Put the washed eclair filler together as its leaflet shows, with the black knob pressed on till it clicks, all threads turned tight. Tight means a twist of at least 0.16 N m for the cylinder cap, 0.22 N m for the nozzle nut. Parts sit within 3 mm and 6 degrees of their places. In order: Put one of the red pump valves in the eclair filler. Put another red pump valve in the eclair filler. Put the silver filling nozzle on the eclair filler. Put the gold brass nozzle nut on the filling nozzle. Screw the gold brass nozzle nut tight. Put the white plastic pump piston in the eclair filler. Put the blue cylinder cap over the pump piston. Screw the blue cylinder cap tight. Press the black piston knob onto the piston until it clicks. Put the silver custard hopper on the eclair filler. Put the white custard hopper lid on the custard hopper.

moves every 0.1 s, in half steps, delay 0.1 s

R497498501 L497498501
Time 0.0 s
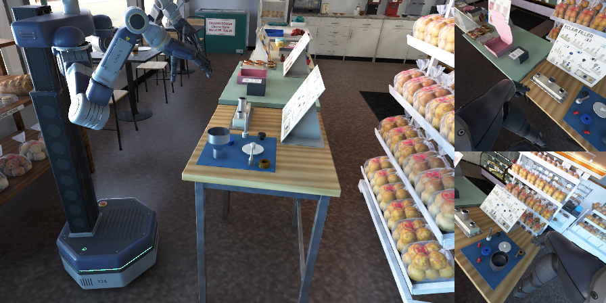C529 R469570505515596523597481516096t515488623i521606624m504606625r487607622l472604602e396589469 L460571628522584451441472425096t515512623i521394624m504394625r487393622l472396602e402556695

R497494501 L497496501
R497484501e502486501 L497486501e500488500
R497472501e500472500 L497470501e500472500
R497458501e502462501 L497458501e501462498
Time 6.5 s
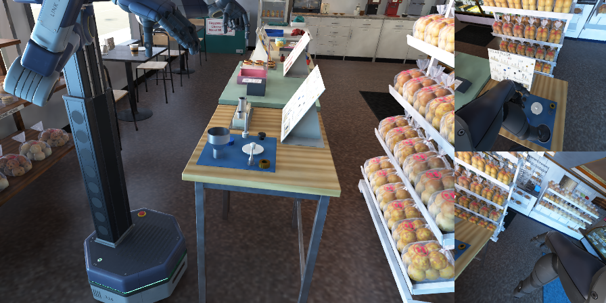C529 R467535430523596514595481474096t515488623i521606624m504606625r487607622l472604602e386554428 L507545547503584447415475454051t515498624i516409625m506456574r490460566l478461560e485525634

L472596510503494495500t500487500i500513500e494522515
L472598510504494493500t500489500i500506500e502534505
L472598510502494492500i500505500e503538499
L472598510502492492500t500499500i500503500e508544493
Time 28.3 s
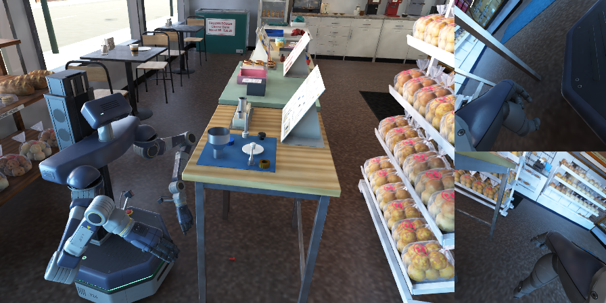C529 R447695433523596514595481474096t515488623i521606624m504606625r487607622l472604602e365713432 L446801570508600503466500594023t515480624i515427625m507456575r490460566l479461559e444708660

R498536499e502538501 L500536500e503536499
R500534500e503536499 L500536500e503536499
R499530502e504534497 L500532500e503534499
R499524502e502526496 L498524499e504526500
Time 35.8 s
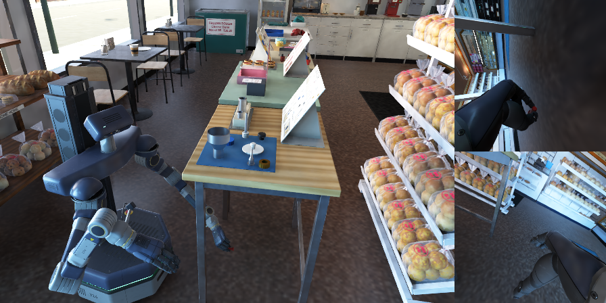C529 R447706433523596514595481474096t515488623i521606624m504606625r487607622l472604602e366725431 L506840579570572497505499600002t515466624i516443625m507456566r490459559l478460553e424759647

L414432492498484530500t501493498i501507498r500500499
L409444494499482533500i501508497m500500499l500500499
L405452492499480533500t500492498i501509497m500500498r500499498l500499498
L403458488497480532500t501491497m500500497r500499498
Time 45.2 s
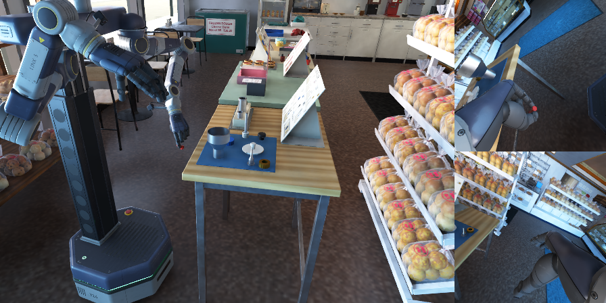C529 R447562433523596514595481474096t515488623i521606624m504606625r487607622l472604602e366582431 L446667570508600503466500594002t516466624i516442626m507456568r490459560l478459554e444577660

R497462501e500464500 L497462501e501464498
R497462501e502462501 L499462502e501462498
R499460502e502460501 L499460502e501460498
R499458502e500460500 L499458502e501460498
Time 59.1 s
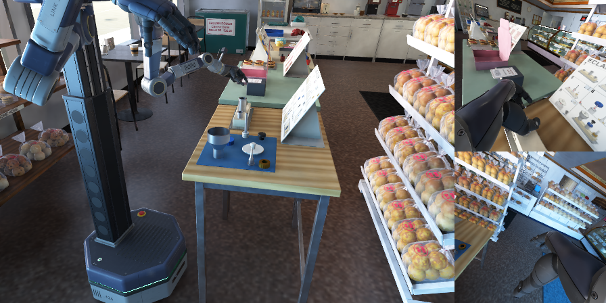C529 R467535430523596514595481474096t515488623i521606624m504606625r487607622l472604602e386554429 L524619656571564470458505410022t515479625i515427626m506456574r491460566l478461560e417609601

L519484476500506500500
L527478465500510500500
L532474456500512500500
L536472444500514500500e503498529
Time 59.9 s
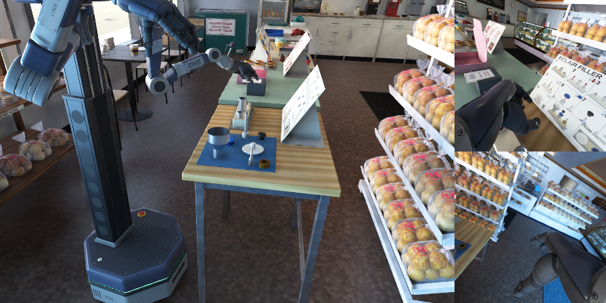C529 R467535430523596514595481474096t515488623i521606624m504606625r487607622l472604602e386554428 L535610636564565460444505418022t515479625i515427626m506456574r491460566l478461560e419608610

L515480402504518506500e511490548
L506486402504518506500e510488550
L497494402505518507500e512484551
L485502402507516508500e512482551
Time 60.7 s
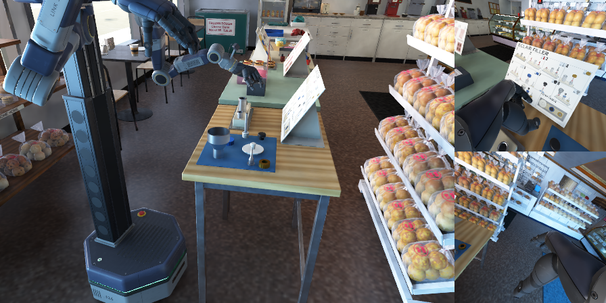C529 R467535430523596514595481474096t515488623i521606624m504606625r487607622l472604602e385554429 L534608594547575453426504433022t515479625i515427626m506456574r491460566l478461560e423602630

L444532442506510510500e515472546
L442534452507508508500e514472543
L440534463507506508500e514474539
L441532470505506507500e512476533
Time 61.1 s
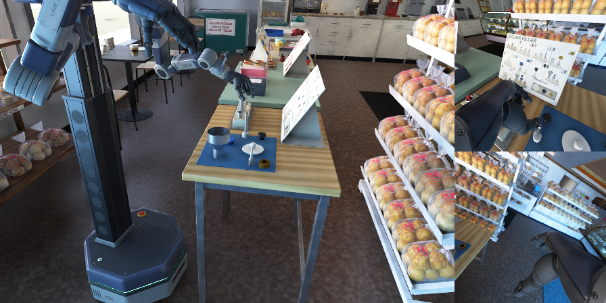C529 R467535430523596514595481474096t515488623i521606624m504606625r487607622l472604602e386554429 L522615580539580454421503439022t515479625i515427626m506456574r491460566l478461560e425596640

L444530478505506507500e510476530
L449528485504504506500e510478525
L454524490504502506500e510480521
L461518493e507484517
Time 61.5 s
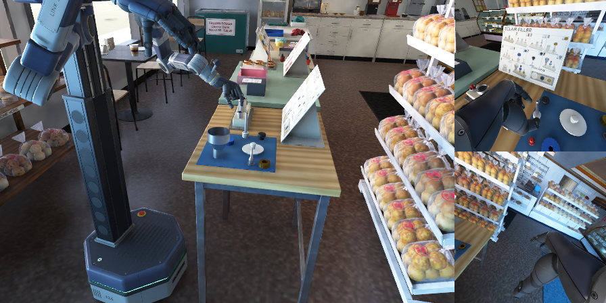C529 R467535430523596514595481474096t515488623i521606624m504606625r487607622l472604602e386554428 L510622575533583456419501441022t515479625i515427626m506456574r491460566l478461560e427591647

L468514497503502504500e504488513
L475512501e504492509
L486506502
L495502502
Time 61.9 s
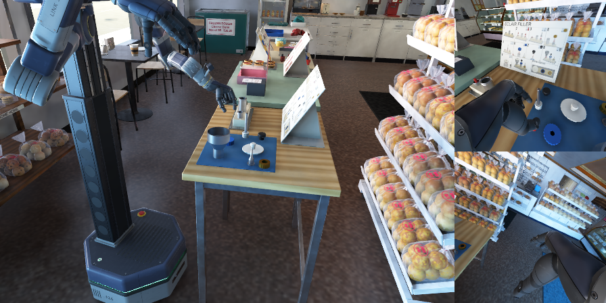C529 R467535430523596514595481474096t515488623i521606624m504606625r487607622l472604602e386554429 L503625574531585457419501442022t515479625i515427626m506456574r491460566l478461560e428588650

L497500501499500502500
hold
hold
L499510502e507496504
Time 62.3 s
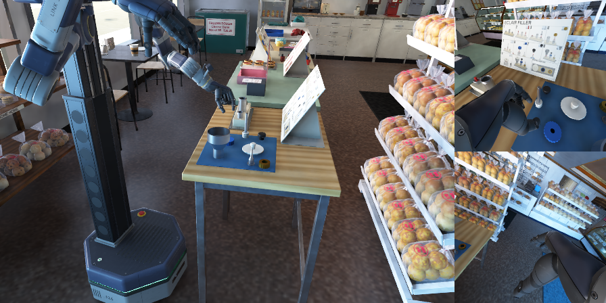C529 R467535430523596514595481474096t515488623i521606624m504606625r487607622l472604602e386554428 L502626574530585457419500442022t515479625i515427626m506456574r491460566l478461560e428588650

L499524502e514490507
L499542502e529482510
L497554501e537480510
L499558502e526492502
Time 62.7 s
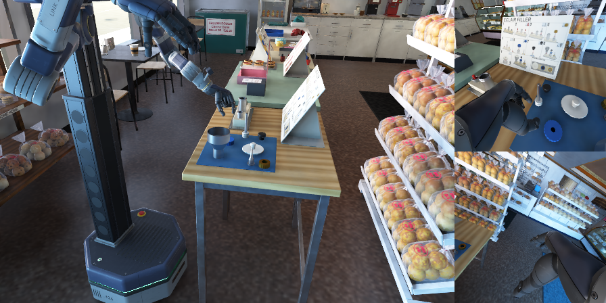C529 R467535430523596514595481474096t515488623i521606624m504606625r487607622l472604602e386554429 L502631574530585457419500442022t515479625i515427626m506456574r491460566l478461560e432586652

L499554502e507504495
L497544501
L497530501
L497514501
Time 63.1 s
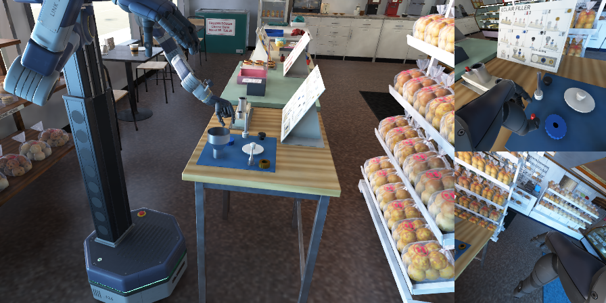C529 R467535430523596514595481474096t515488623i521606624m504606625r487607622l472604602e386554428 L502643574530585457418500442022t515479625i515427626m506456574r491460566l478461560e434586651

L499504502
hold
hold
hold
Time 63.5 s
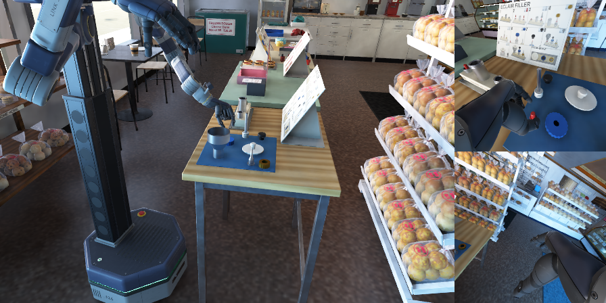C529 R467535430523596514595481474096t515488623i521606624m504606625r487607622l472604602e386554429 L502645574530585457419500442022t515479625i515427626m506456574r491460566l478461560e434586651

hold
L499498502
hold
L499498502
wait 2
L497512501t500495500i500506500
L497524501i500507500
L496528503t500495500i500508500
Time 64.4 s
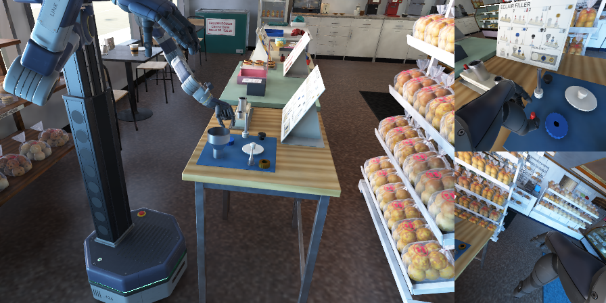C529 R467535430523596514595481474096t515488623i521606624m504606625r487607622l472604602e386554429 L502645574530585457418500442021t515478625i515428626m506456574r491460566l478461560e434586651

L496528503t500495500i500508500
L497520501t500495500i501508500
L499512502501500498500t500495500i501508500
Lt500495500i501508500
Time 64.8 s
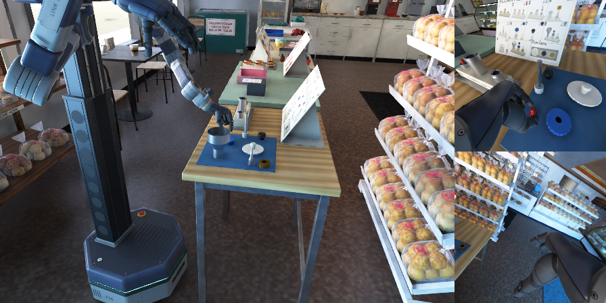C529 R467535430523596514595481474096t515488623i521606624m504606625r487607622l472604602e386554428 L502651574530585457419500442009t515471625i515438626m506456574r491460566l478461560e433588649

Lt500495500i501508499
Lt500495500
Lt500496499i501507498m500500499
Lt501491497i502510497m500500497r500500497l501499498
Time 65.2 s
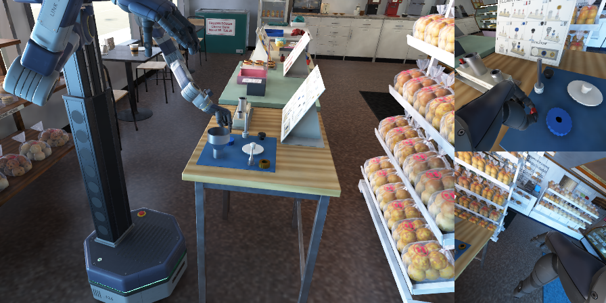C529 R467535430523596514595481474096t515488623i521606624m504606625r487607622l472604602e386554429 L502652574531585458418501442003t515468625i516445627m506456574r491460566l478461560e433588649

hold
Lt501490497i502511497m500500497l501500497
Lm500500497r500500497l500500497
hold
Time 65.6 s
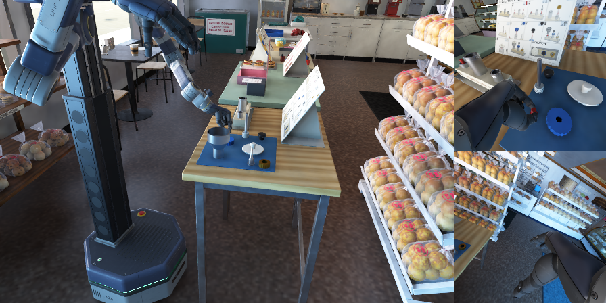C529 R467535430523596514595481474096t515488623i521606624m504606625r487607622l472604602e386554429 L502652574531585458418501442002t515468625i517445627m506456572r491460564l479460558e433588649

L499490502m500500497r500500497l500500498
L499478502499498502500m500500497r499500497l500499498
L501462507499496502500
L504452518498492499500i500510497m500500497r500499498l500499498
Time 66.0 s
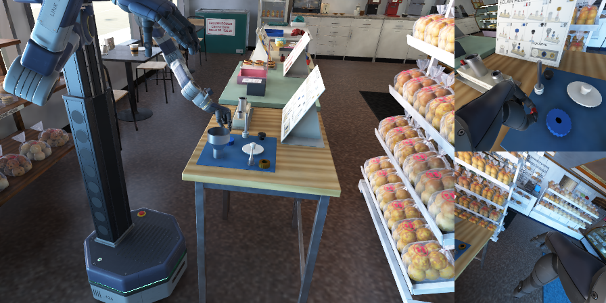C529 R467535430523596514595481474096t515488623i521606624m504606625r487607622l472604602e386554429 L502650574531585458419500442002t515468625i517446626m506456568r491460560l479460555e433588650

L511444535498490499500
L521438551500488500500
L526442567500486500500t502490498m500499499r499499499l500499499e497464532
L530450576500486500500
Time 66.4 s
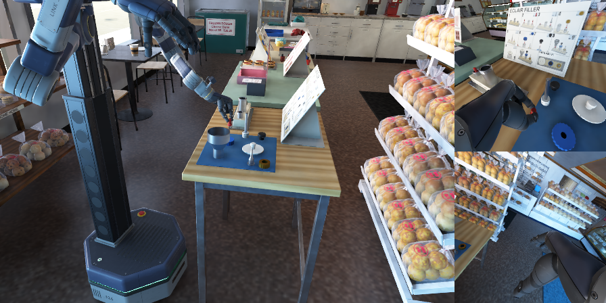C529 R467535430523596514595481474096t515488623i521606624m504606625r487607622l472604602e386554429 L505638581534585460423500436002t515468625i516446626m506456565r491459558l479459553e432584654

L534462583500486500500
L534474583500486500500
L530488574500488500500
L523500559500490500500e493480514
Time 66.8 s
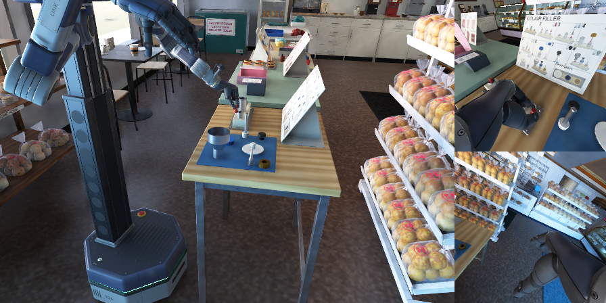C529 R467535430523596514595481474096t515488623i521606624m504606625r487607622l472604602e386554429 L513629598537585463431500428003t516468625i516446626m506455564r490459558l478458552e429576661

L514512539500492500500
L507516522
L503512508501498498500
hold
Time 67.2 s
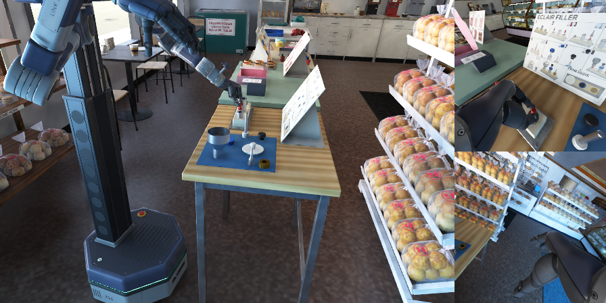C529 R467535430523596514595481474096t515488623i521606624m504606625r487607622l472604602e386554429 L517631608539585465435499424003t516468625i516446626m506455564r490459558l478458552e427573663

L497500501
hold
hold
L498502504496500503500
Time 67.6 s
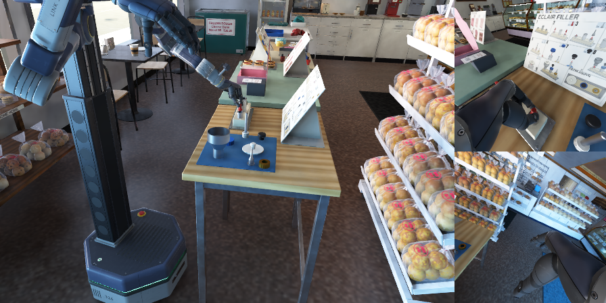C529 R467535430523596514595481474096t515488623i521606624m504606625r487607622l472604602e386554429 L517632608540585466435500424003t516468625i516446626m506455564r490459558l478458552e427574662

L499504506494500504500
L501508507494500504500
L500512504495500502500
L500516504497500501500
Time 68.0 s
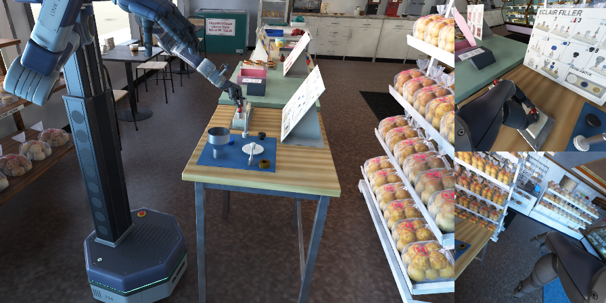C529 R467535430523596514595481474096t515488623i521606624m504606625r487607622l472604602e386554429 L517633609538585463435496424003t516468625i516446626m506455564r490459558l478458552e427573663

L497518501
L497518501
L497516501
L498510499
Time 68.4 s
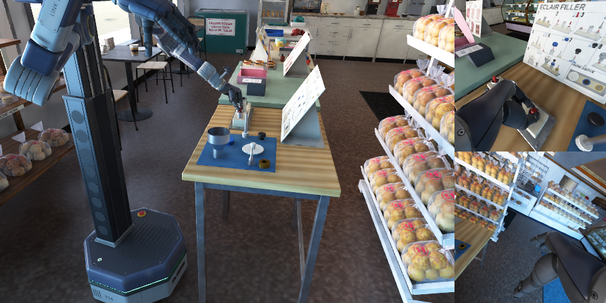C529 R467535430523596514595481474096t515488623i521606624m504606625r487607622l472604602e386554429 L517637609538584462435495424003t516468625i516446626m506455564r490459558l478458552e426575662

hold
Lt501489497i502508497r500499500
hold
Lt501492498i501506498
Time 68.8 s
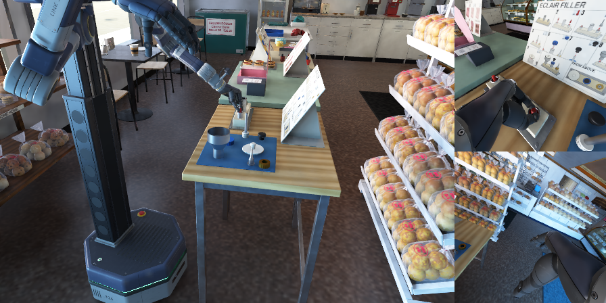C529 R467535430523596514595481474096t515488623i521606624m504606625r487607622l472604602e386554429 L517638609538584462435495424003t516469625i517446626m506455564r490458557l478458552e426576661

Lt500497500i499501500
Lt501500500i499498501r500501500
Lt500501500i499497501
Lt500502499i499496500
